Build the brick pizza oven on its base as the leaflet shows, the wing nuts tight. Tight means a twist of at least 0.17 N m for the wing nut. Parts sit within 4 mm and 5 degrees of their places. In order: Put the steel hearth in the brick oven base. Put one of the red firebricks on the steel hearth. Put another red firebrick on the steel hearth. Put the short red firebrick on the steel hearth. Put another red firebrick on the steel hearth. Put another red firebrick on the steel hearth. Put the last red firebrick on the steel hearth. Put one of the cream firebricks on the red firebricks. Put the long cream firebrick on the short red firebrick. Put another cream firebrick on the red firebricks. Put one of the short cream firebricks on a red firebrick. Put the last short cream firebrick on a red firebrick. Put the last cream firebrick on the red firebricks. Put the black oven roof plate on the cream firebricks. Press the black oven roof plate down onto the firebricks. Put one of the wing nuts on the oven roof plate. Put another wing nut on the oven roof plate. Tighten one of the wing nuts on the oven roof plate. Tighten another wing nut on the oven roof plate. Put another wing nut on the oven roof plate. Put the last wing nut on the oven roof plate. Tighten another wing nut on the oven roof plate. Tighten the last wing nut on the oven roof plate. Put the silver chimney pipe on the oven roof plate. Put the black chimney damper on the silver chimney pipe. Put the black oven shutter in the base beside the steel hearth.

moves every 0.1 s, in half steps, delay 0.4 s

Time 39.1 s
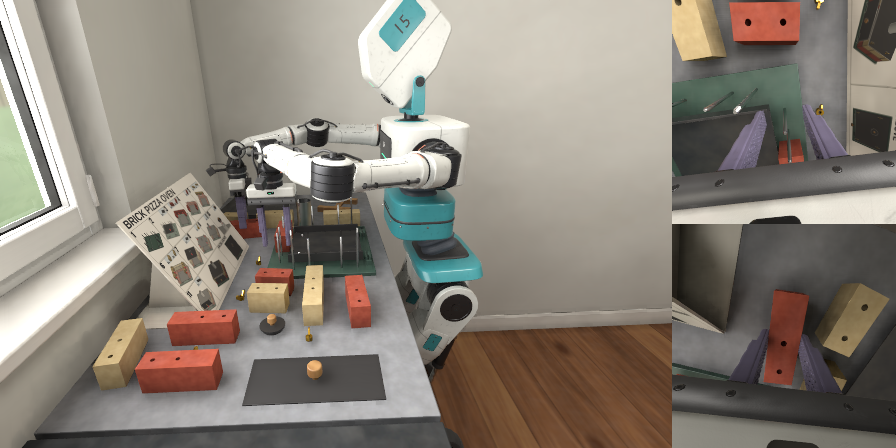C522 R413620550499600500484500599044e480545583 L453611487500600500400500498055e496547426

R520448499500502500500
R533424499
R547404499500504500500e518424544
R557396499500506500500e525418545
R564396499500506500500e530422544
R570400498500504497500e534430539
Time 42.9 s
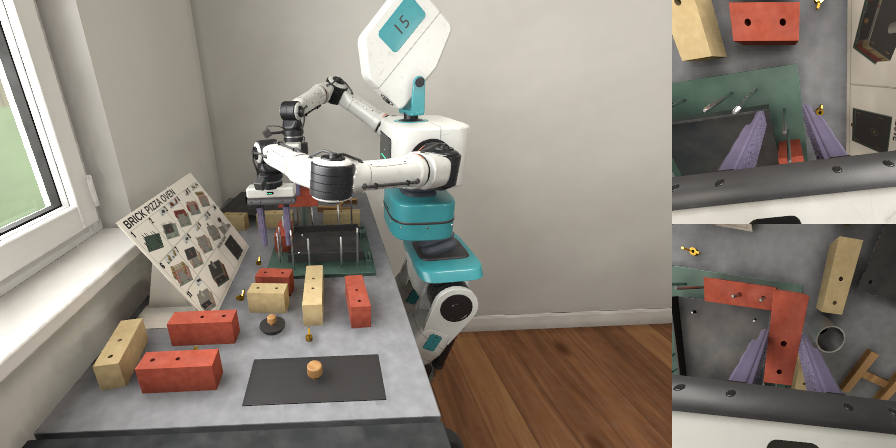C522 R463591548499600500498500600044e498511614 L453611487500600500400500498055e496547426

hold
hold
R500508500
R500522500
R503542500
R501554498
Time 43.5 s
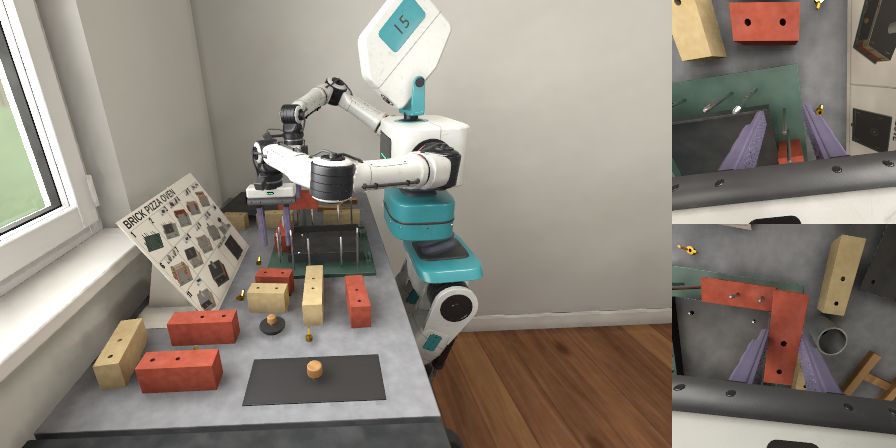C522 R463593548499600500498500600044e497512614 L453611487500600500400500498055e496547426

R500560500
R500558500
R503552500
R502542501e490512490
R500524500
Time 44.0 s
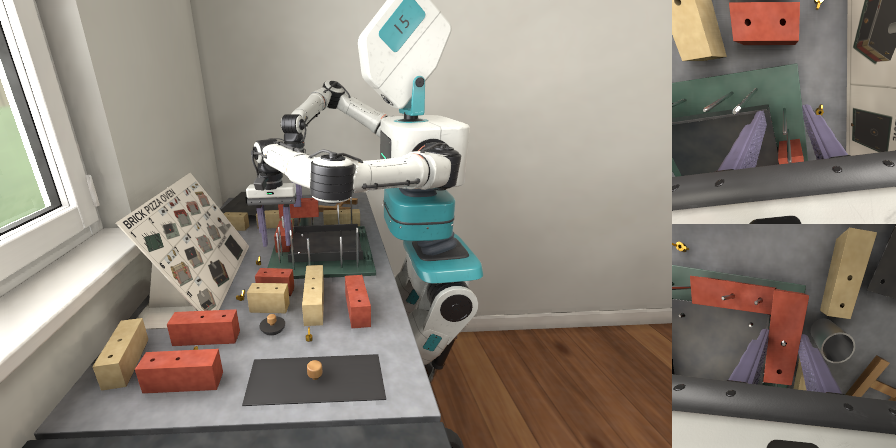C522 R463603548499600500498500600044e495515614 L453611487500600500400500498055e496547426

R500512500500500500515
hold
hold
hold
hold
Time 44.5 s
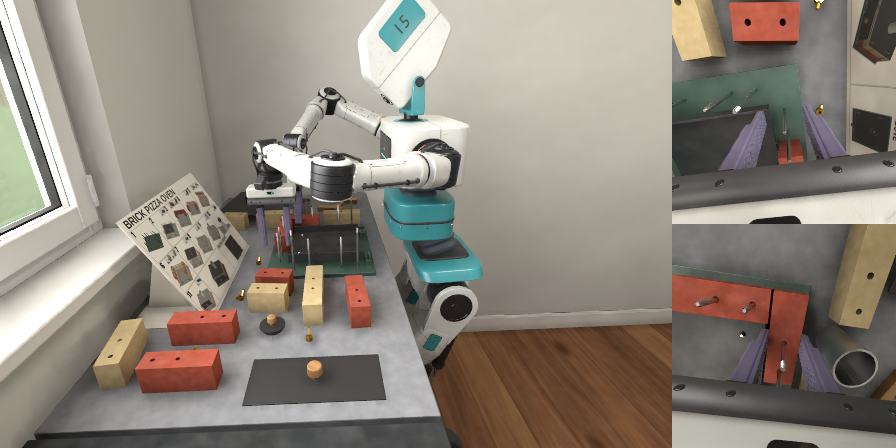C522 R463616548500600500498500600044e491520612 L453611487500600500400500498055e496547426

hold
R503490500 L498486499500500500504
R508476499 L497470498500498500500
R521458498 L491454491500488500500e500476503
R537446497 L483444483500476500500e504468501
R555450495 L469442468500460500500
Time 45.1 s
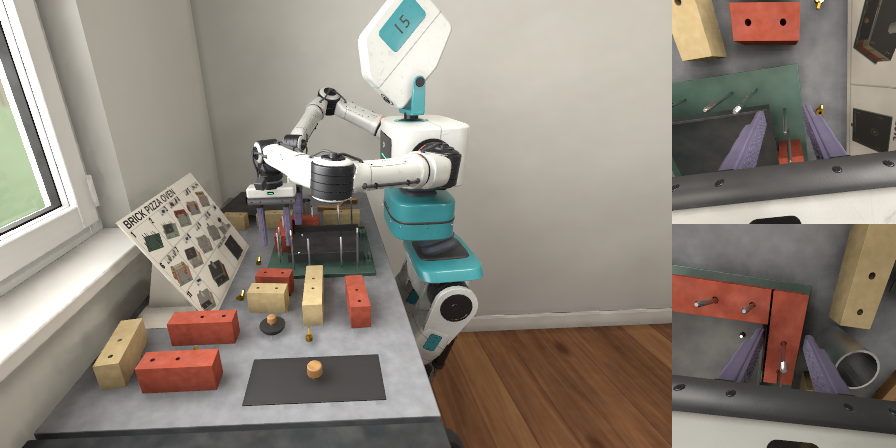C522 R463616548499600500498500600059e491521612 L453611487500600500400500498055e496547426

R569464492 L458446456500446500500
R569484492 L454454448500434500500
R565502492 L460470442500426500500
R546512493 L482490443500424500500e518490478
R530514496 L509510443500426500500
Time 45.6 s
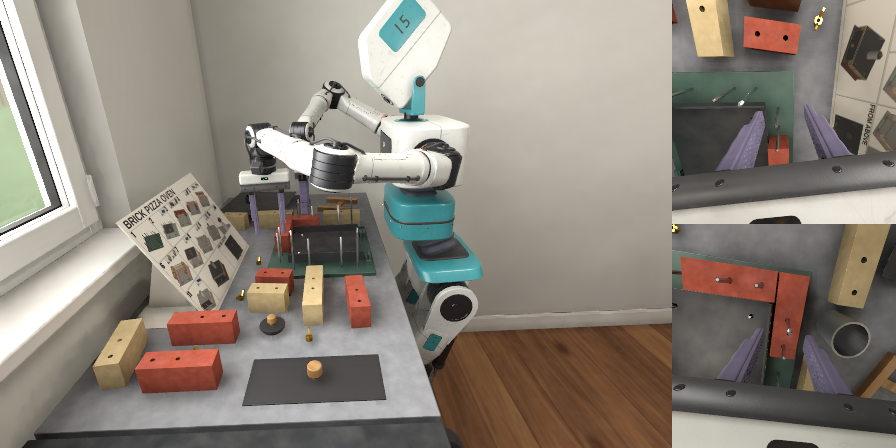C522 R471606548499600500498500600059e496514615 L449599483500600500402500479059e497541426

R516510499 L535530444499426502500
L551546445499428502500
R500500500501500498500 L552550454500438500500
L545546463501450498500
L531534478500468497500
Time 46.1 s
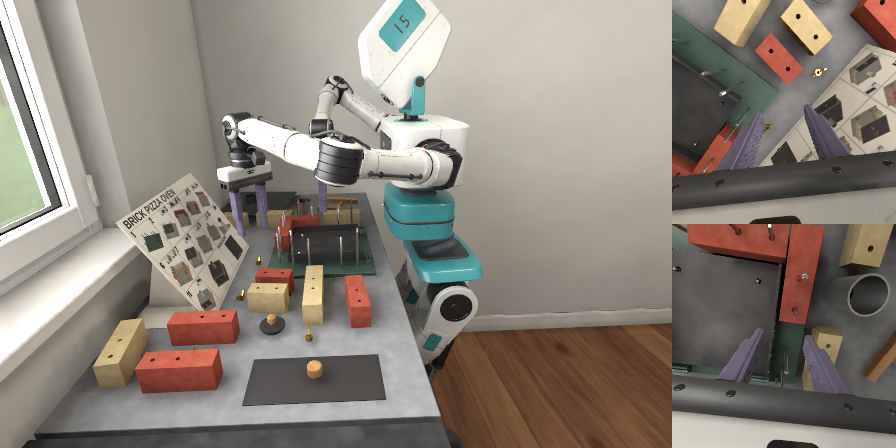C522 R486605546499600500498500600059e498510615 L442593468500600501437501422059e501538422

L516524487500482497500
L506512495
hold
hold
L500510500500500500500
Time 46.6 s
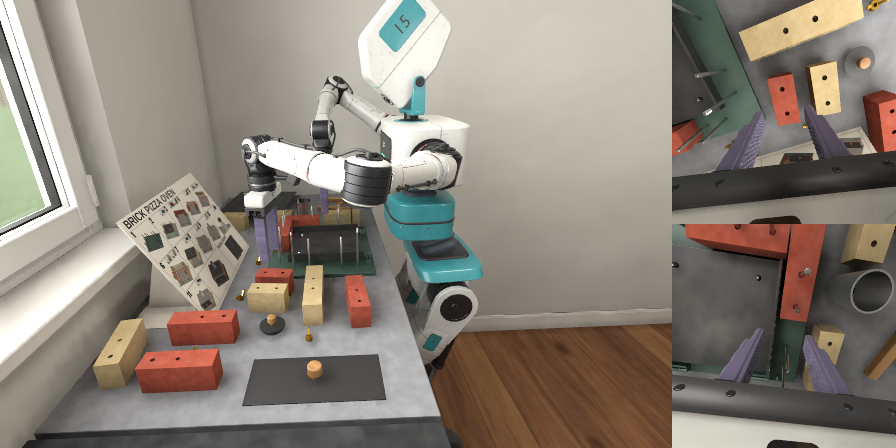C522 R486606546500600500498500600059e498511615 L454604457499600500485500401059e512544408

L500522500e500500500
L500536500
L500546500
L500546500
L500538500
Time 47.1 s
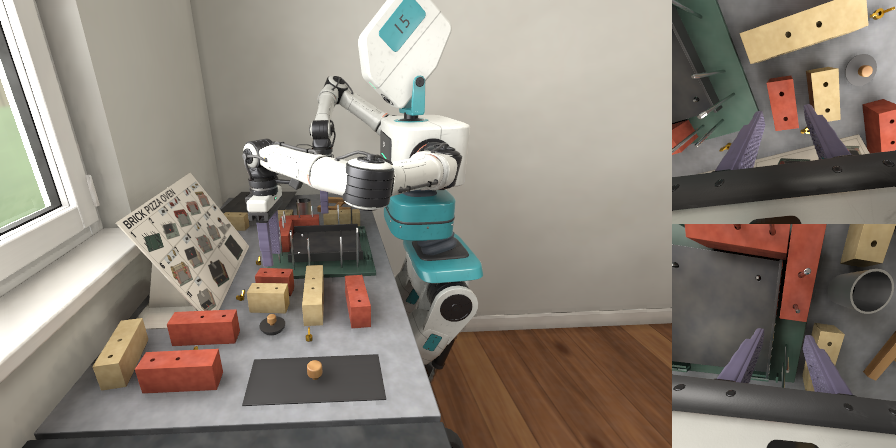C522 R486606546500600500498500600059e498511615 L455607456500600500488500401059e513545408

L500526500
L500514500
L500506500
hold
hold
